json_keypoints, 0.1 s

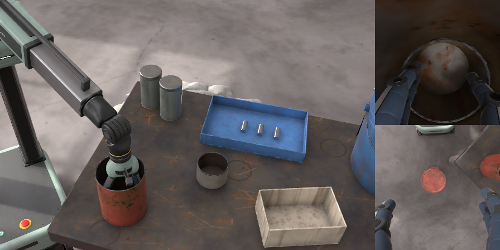R 651 1 1153, 0 0 -100, 0 100 0, 126, tips 0 -75 146, 12 74 147, -12 74 147. L 646 358 786, 11 -1 -99, -17 -99 -1, 75, tips 0 56 151, 12 -34 157, -12 -37 157. Camera 1403 112 1813, -62 37 -69, 49 87 3
{"right": {"points": [650.5, 0.7, 1273.4, 650.5, -72.5, 1153.5, 650.5, 73.6, 1153.4], "thumb": [0.0, -74.9, 145.6], "index": [11.5, 73.6, 146.7], "middle": [-11.5, 73.6, 146.7]}, "left": {"points": [632.4, 358.8, 905.5, 637.7, 311.4, 785.6, 653.8, 404.6, 786.8], "thumb": [0.0, 56.2, 150.6], "index": [11.5, -34.2, 157.2], "middle": [-11.5, -36.6, 157.4]}}

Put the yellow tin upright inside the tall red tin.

{"right": {"points": [650.4, 0.9, 1273.5, 650.4, -72.3, 1153.6, 650.4, 73.8, 1153.4]}, "left": {"points": [632.0, 358.6, 899.7, 634.1, 293.1, 779.7, 656.6, 422.5, 781.3], "thumb": [0.0, 77.5, 144.0], "index": [11.5, -51.7, 155.4], "middle": [-11.5, -51.3, 155.6]}}
